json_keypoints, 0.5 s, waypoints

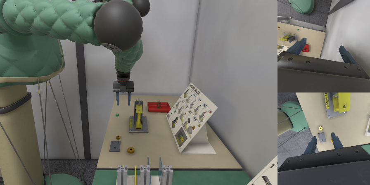R 533 -57 210, 1 0 -100, 100 1 1, 48. L 301 576 641, 0 0 -100, 0 100 0, 110. Base. Camera 586 -992 602, 3 94 -33, 100 -2 3
{"right": {"points": [531.8, -57.1, 330.2, 498.6, -57.4, 209.9, 566.7, -56.4, 210.4]}, "left": {"points": [301.2, 576.2, 761.1, 301.0, 641.2, 641.0, 301.0, 511.2, 641.1]}, "base": [0.0, 0.0, 0.000]}

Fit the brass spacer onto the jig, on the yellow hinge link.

{"right": {"points": [504.1, -89.9, 229.0, 470.3, -89.7, 109.0, 538.4, -89.3, 109.1]}, "left": {"points": [301.6, 576.3, 761.3, 301.4, 641.4, 641.3, 301.4, 511.4, 641.2]}, "base": [-0.1, -0.1, -0.001]}
